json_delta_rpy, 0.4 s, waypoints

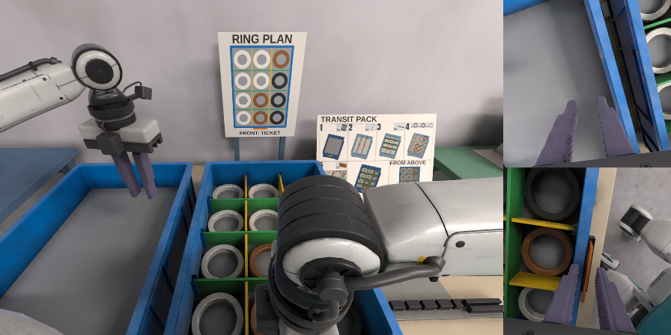R 260 45 906, 0 0 -100, -87 -49 0, 24. L 370 431 955, 0 0 -100, 34 -94 0, 28. Base. Camera 148 41 1291, 72 38 -58, 47 -89 0

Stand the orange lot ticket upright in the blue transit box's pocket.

{"right": {"position": {"x": 0.8, "y": -1.7, "z": 5.3}, "rotation": {"roll": 0.0, "pitch": 0.1, "yaw": 0.5}}, "left": {"position": {"x": 0.1, "y": -0.6, "z": 0.2}, "rotation": {"roll": 0.1, "pitch": 0.1, "yaw": 0.1}}}
